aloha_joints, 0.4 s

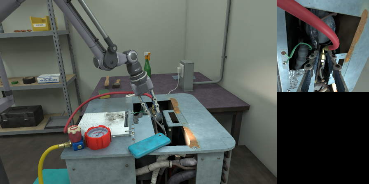R joints -35 52 148 -10 72 119, 490 296 6, 34 4 -94, 93 12 34, 24. Camera 418 -401 332, 2 94 -33, 100 -4 -5
[-0.610, 0.906, 2.578, -0.170, 1.265, 2.082, 0.22]

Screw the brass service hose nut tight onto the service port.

[-0.508, 1.181, 2.165, 0.079, 1.775, 1.961, 0.22]
